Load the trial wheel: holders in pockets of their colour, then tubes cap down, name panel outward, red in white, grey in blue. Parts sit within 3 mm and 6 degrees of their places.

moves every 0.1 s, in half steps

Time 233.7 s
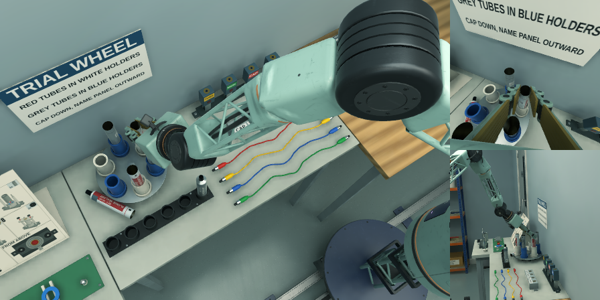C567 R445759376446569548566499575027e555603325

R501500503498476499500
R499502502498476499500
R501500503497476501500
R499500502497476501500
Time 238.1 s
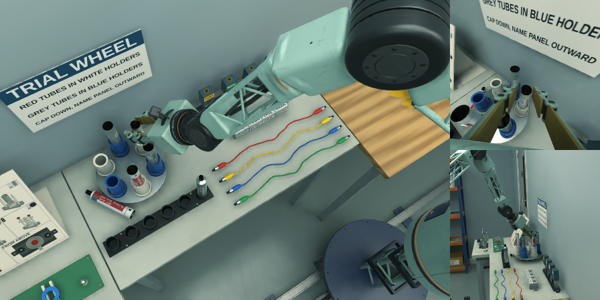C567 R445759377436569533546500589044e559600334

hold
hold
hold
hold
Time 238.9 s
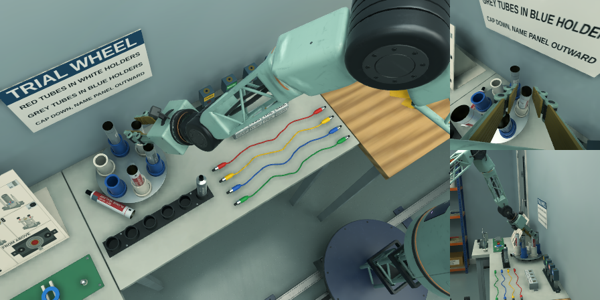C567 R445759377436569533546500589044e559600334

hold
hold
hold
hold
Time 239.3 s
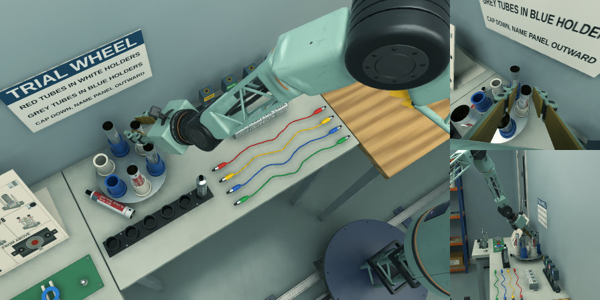C567 R445759377436569533546500589044e559600334

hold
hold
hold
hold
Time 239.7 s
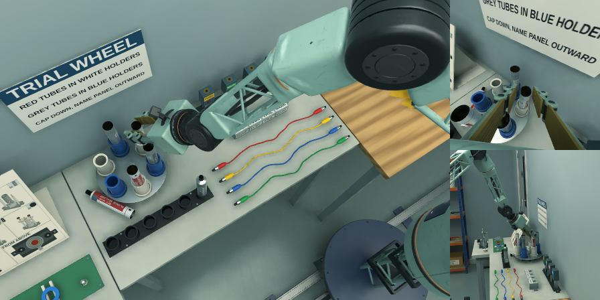C567 R445759377436569533546500589044e559600334

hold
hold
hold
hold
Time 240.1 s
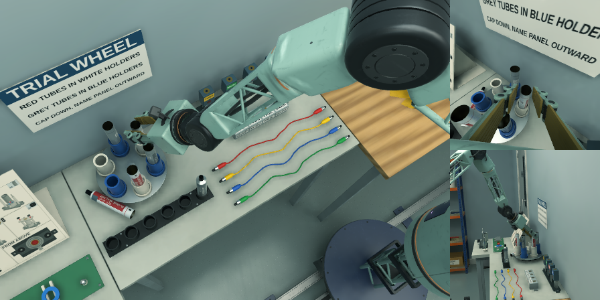C567 R445759377436569533546500589044e559600334

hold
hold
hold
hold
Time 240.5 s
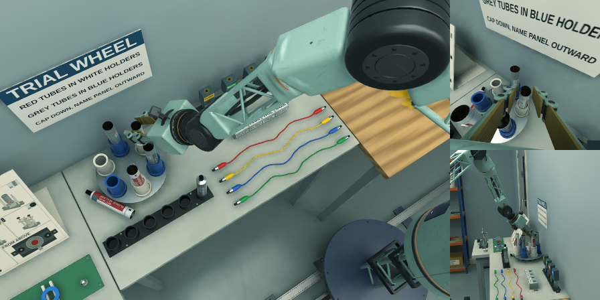C567 R445759377436569533546500589044e559600334

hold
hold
R504482497
R509462495
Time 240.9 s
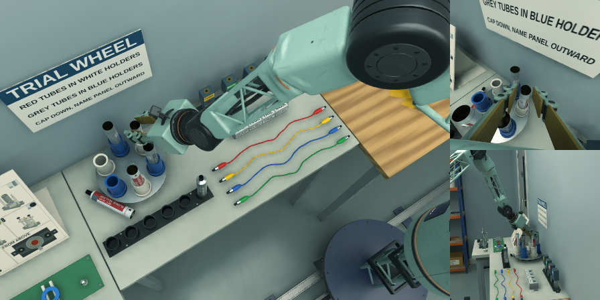C567 R445757376436569533546500589044e559599334

R515442492
R517438488
R513450473501502498500
R510464447
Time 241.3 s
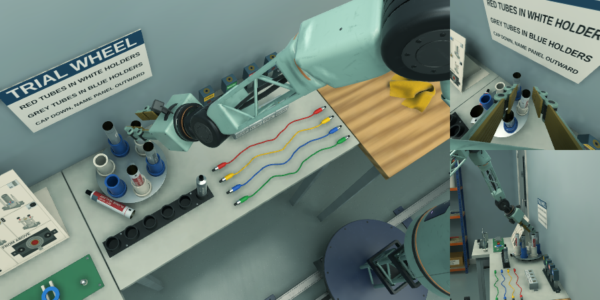C567 R448746372436569533546500589044e566590331

R508482409
R510494381
R509500374
R506502385
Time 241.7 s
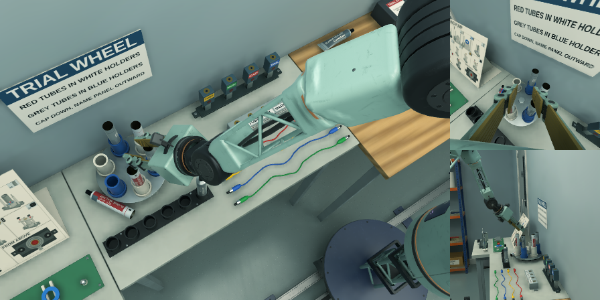C567 R450744349436569534547500588044e566586316

R504504418
R502500448
R500500478498500499500
R499500493
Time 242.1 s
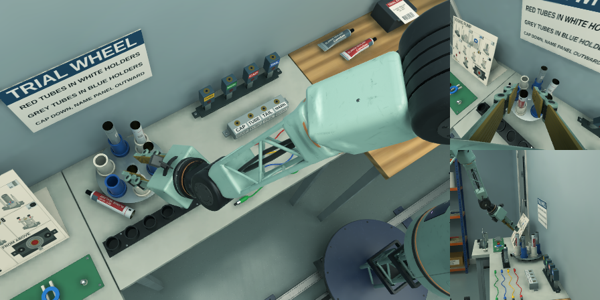C567 R450744340436569535547499588044e566586308

R500502500
hold
hold
hold
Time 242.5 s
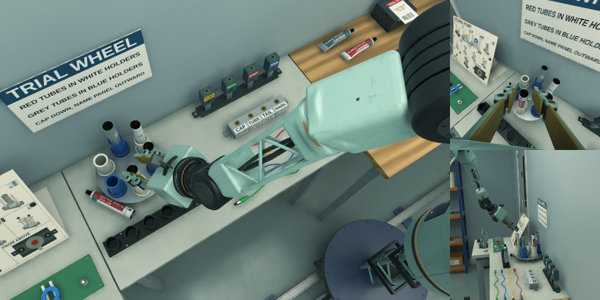C567 R451745340436569534547500588044e566586308

hold
hold
hold
hold
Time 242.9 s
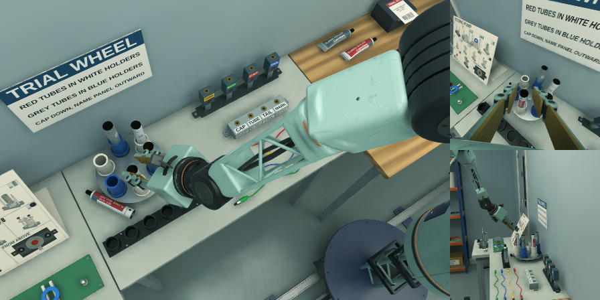C567 R451745340436569534547500588044e566586308

hold
hold
hold
hold
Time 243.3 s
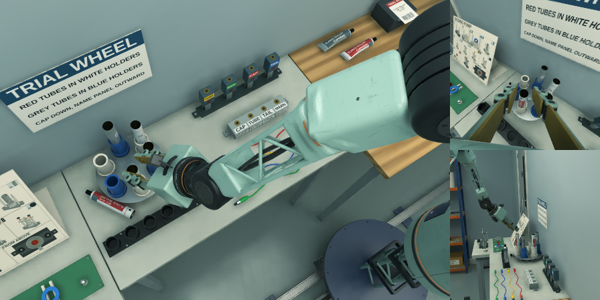C567 R451745340436569534547500588044e566586308

hold
hold
R495516502
R489534504
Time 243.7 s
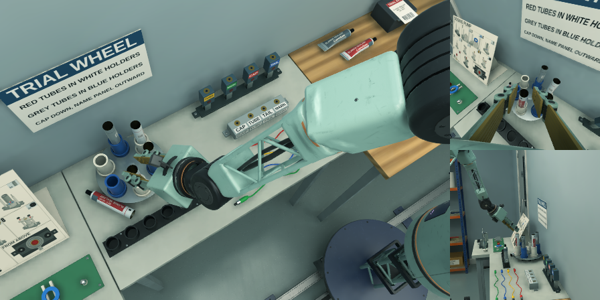C567 R450747340437570534547500588044e565586308

R480558508
R478564509
R483556508
R488538506
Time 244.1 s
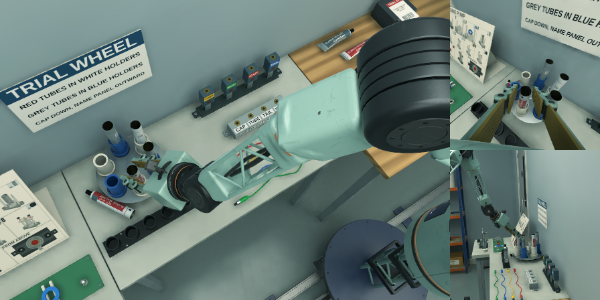C567 R446758341437570534547500588044e558596309

R496516503
hold
hold
R500498500500500500484
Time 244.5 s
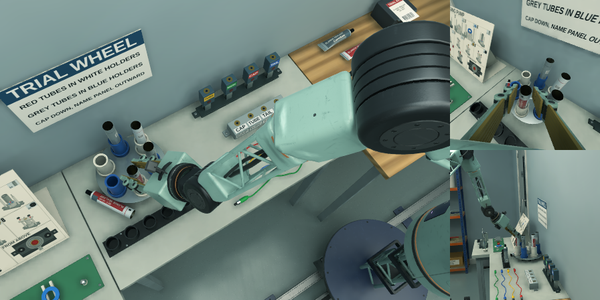C567 R446759342436569534547500588044e557598310

hold
R500500500
hold
hold
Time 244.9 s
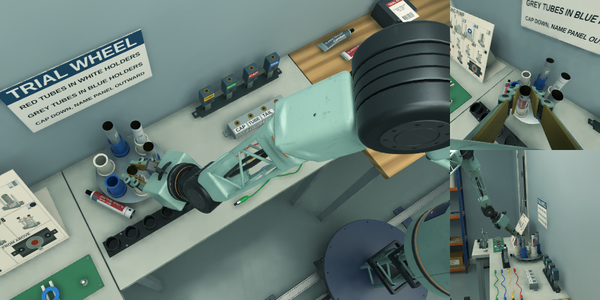C567 R446759342436569534547500588030e557598310

hold
hold
hold
hold
R500500500500504500500
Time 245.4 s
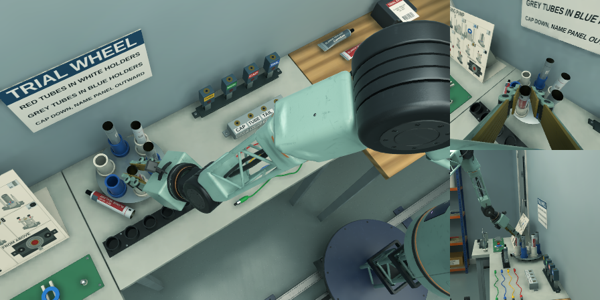C567 R446759342436569534547500588030e557598310

R500500500498508499500
R498500499500512500500
R498500499500512500500
hold
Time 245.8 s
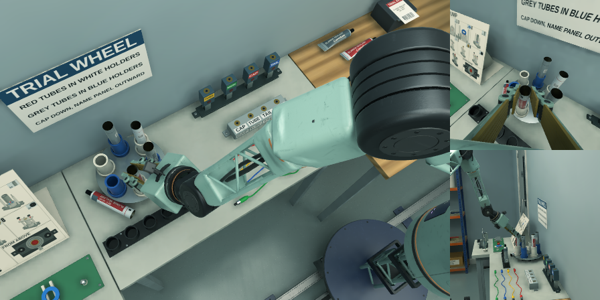C567 R446759342439570538553500585030e556598307

R501500498
hold
hold
R498500499500500500514
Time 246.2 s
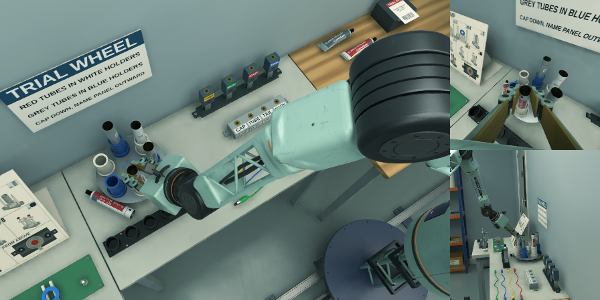C567 R446759342439570538554500584030e556598307

hold
hold
hold
hold
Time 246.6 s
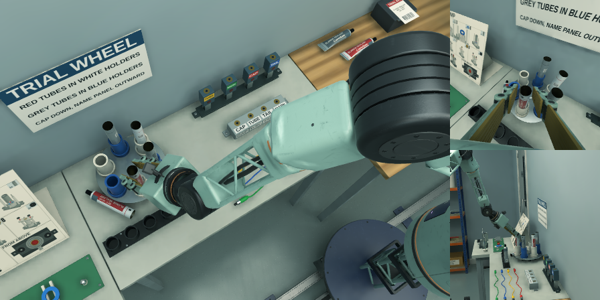C567 R446759341439570538554500584044e556599307

hold
hold
hold
hold
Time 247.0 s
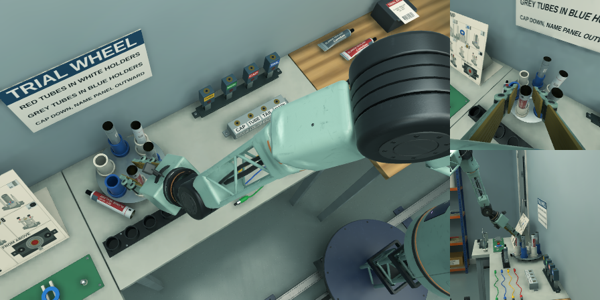C567 R446759341439570538554500584044e556598307

hold
hold
hold
hold
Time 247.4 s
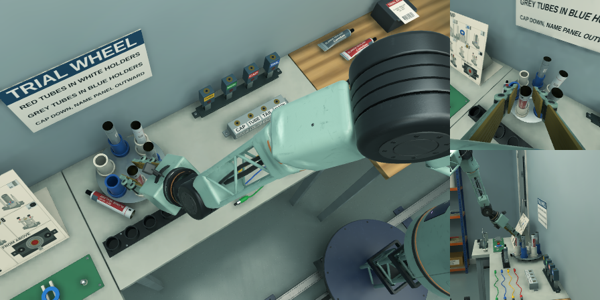C567 R446759341439570538554500584044e556598307

R500482500
R500462500
R502440501500502500500
R500436500496506500497
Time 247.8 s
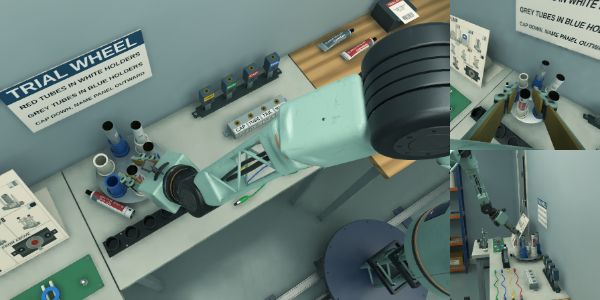C567 R446753341439569539554500584044e559594307

R489440499479524508497
R480454500461546517496
R464472501449562524500
R454488498443568526497
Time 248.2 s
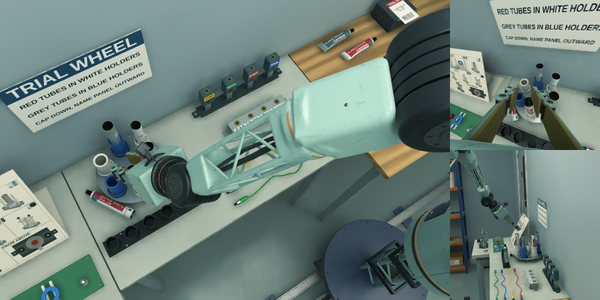C567 R442743341443572538574525563039e563589307

R445500498443570526500
R444508498445572527500
R442518497447574528500
R439526498447576528495
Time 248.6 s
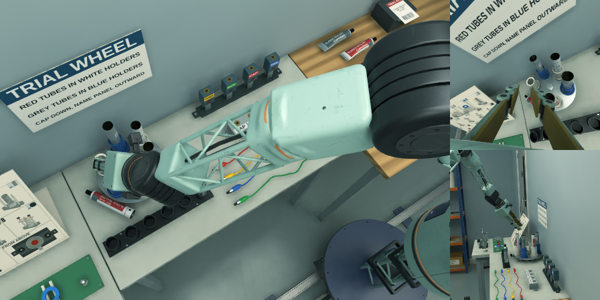C567 R431744341449578537584554504036e558596307

R436534499447576528500
R436540499448576526500
R436546499450578527500
R436554499451580528495
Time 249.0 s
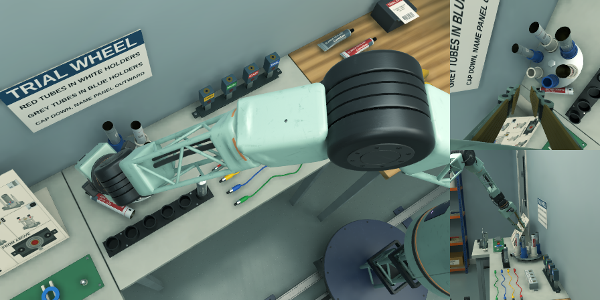C567 R418752340455583534558556441031e549610308

R438566500454582527500
R443574499456582528500
R445590500457582526500
R451602501459580525500
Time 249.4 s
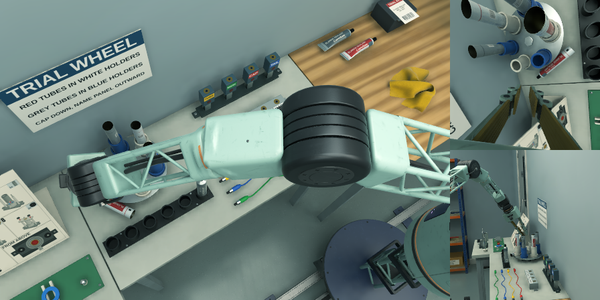C567 R406767339461587532502535406026e539631309

R462606502466570521500
R475598501476554518500
R489572504485534513500
R496548503491518509500
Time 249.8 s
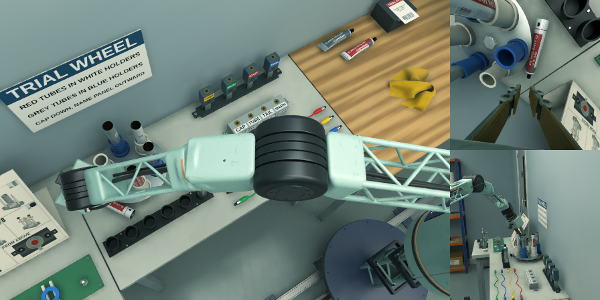C567 R400786339465589530461515409026e532653309

R501520503
R502508501498502504500
hold
hold
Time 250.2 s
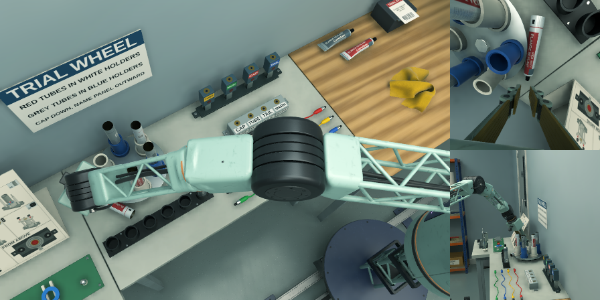C567 R400789340464588529457512410026e532654310

hold
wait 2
R502500501
hold
hold
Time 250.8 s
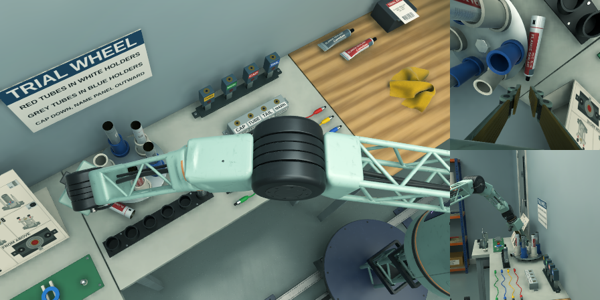C567 R400789340463588529457512410026e532653310

hold
R500516500
R500534500
R499548502
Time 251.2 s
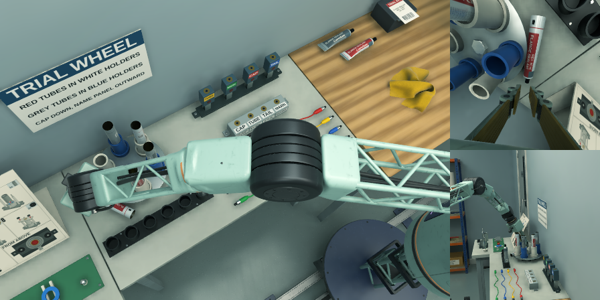C567 R400793340464589529457512410026e532656310

R497546501502500501500
R500538500
R501530498
R500514500
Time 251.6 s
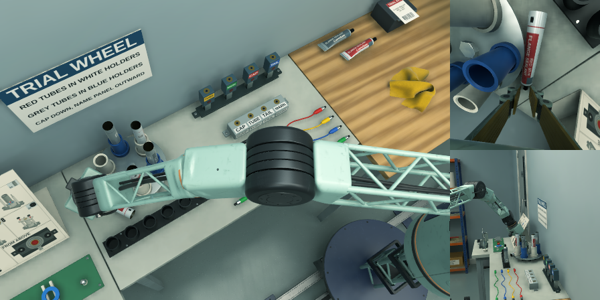C567 R400800340464588530457513411026e531662310

hold
hold
R500500500500500500484
hold
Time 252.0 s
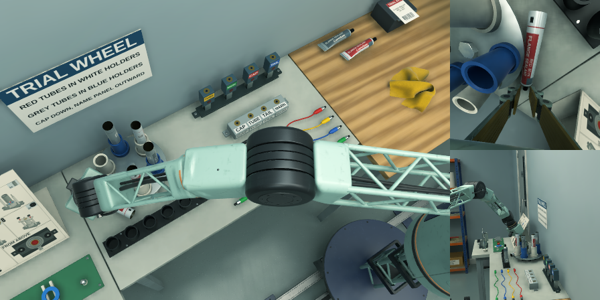C567 R400801340464588530457512411021e531662310

hold
hold
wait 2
R498500499500502500497
R495500497498508499497
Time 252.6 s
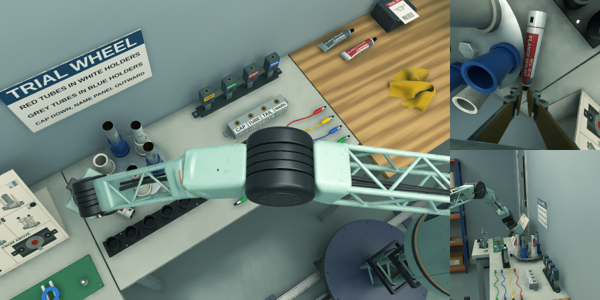C567 R400801340464588530457512411013e530663310

R490500498498514499497
R488500497500518500506
R486498496502520501500
R486500496502520501500
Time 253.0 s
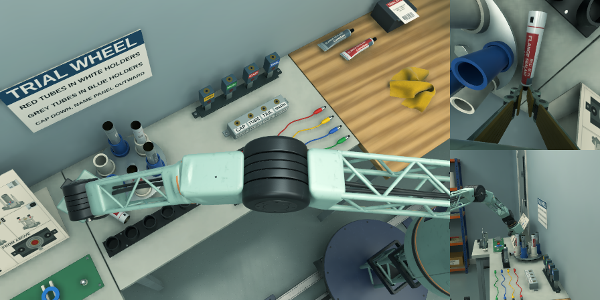C567 R398800339468589533447511416013e529670308

R486502498502520501500
R487502498502520501500
R492500498502514501500
R495500497502510501500
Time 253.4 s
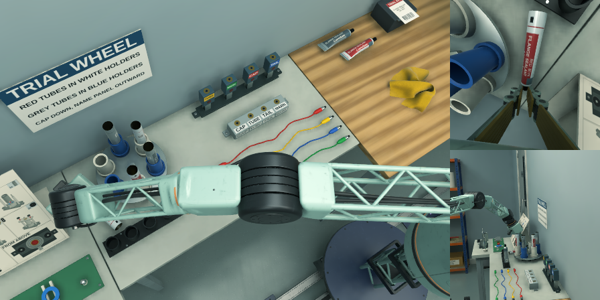C567 R396800338473589537436512424012e528681305

hold
R498500499
hold
hold
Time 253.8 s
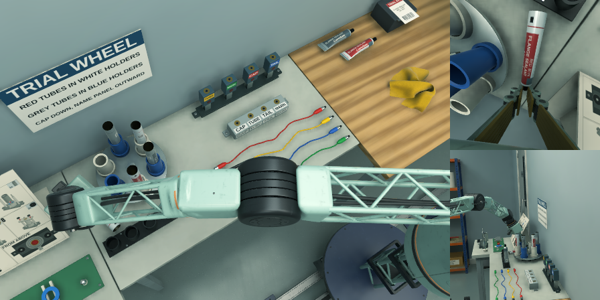C567 R395800338473589538435512425012e528683305

R500500500500500500521
hold
hold
hold
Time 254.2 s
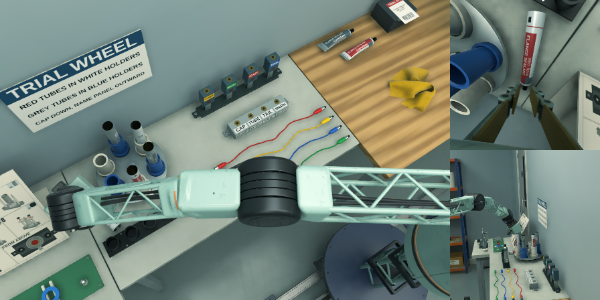C567 R395800338473589538434512425034e528683305

hold
hold
hold
hold
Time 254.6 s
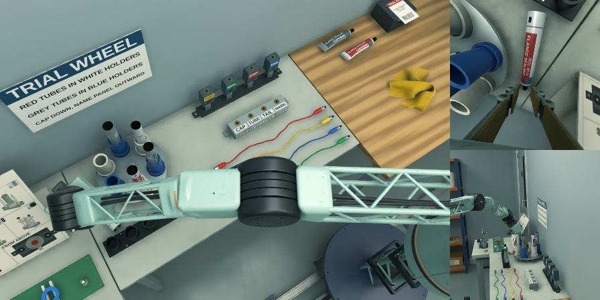C567 R395800338473589538435512425034e528683305

hold
hold
hold
hold
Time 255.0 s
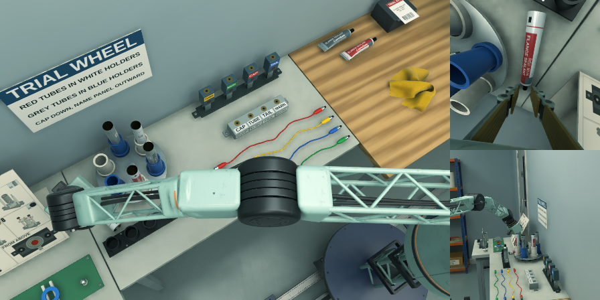C567 R395800338473589538435512425034e528683305

hold
hold
hold
hold
